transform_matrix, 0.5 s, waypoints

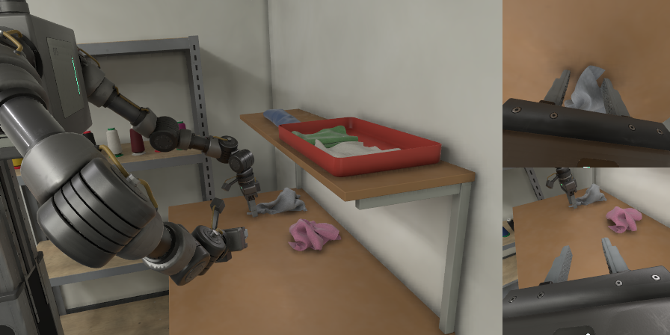R 472 -150 164, 43 83 -34, 90 -40 16, 49. L 622 301 16, 14 0 -99, 1 100 0, 51. Base. Camera 358 -959 592, 20 93 -30, 97 -23 -7
right matrix: 0.002 0.901 0.435 0.472 0.378 -0.403 0.833 -0.150 0.926 0.162 -0.341 0.164; gripper: 0.049
left matrix: -0.990 0.014 0.142 0.622 0.014 1.000 0.001 0.301 -0.142 0.002 -0.990 0.016; gripper: 0.051
base: 0.000 0.000 0.000

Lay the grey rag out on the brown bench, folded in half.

left matrix: -0.990 0.013 0.140 0.623 0.013 1.000 0.001 0.301 -0.140 0.003 -0.990 0.013; gripper: 0.041
